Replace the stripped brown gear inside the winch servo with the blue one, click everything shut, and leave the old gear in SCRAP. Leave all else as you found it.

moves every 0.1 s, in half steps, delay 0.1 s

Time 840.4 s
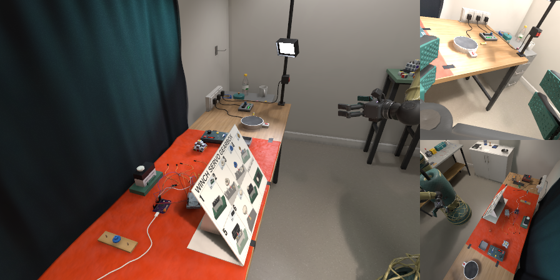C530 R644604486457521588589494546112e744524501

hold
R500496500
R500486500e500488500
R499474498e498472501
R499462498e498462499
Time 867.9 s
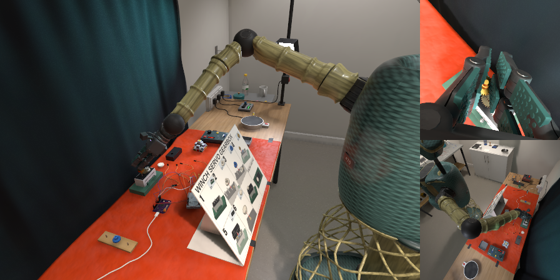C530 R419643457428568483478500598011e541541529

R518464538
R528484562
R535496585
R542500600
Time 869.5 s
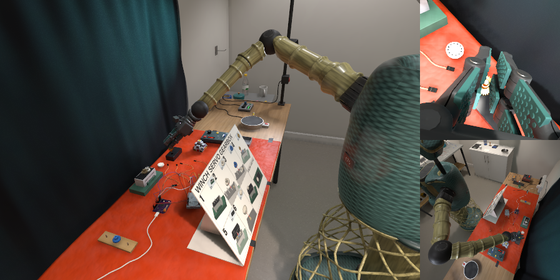C530 R443655512428568484478500598011e575548562

R502506499
hold
R499498498
hold
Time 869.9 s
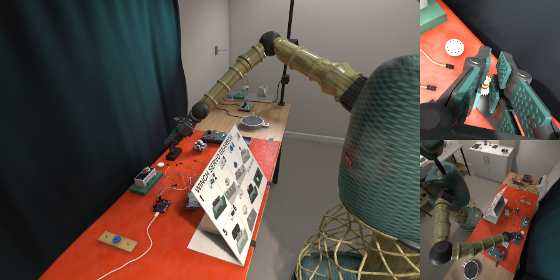C530 R443656512428568484478500598011e575549562

hold
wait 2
R501500497
R502504499
R502506499
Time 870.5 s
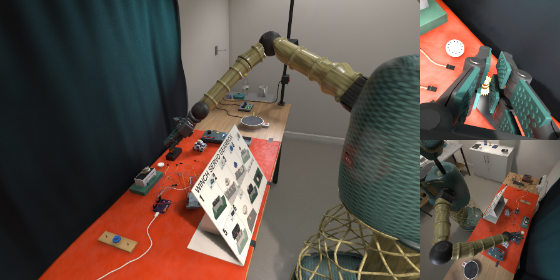C530 R443656512428568484478500598011e575550563

R502506499
R501506497
R501506497
R500508500
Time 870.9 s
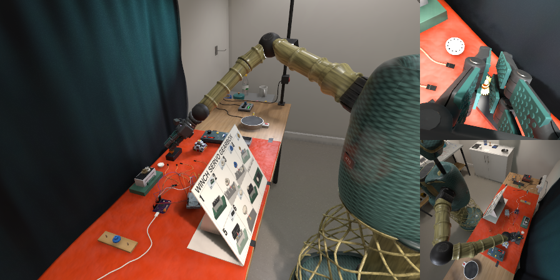C530 R443658512428568484478500598011e574551563

R500508500
R499508498
R501506497
R502508499
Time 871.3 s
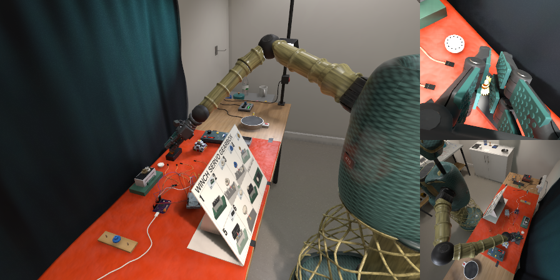C530 R443660512428568484478500598011e574553563

R502508499
R500508500
R500498500
hold
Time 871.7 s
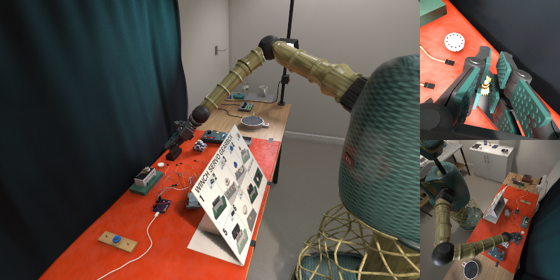C530 R443661512428568484478500598011e574554564

hold
hold
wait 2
R501500497500500500513
hold
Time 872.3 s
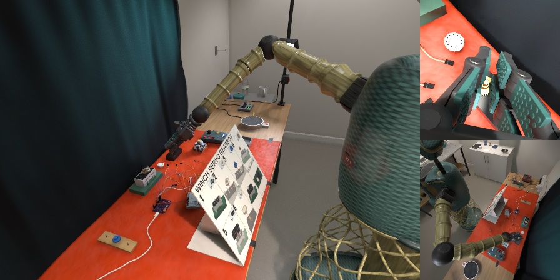C530 R443661512428568484478500598017e574554564

hold
R500498500
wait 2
R499496498
R499478498
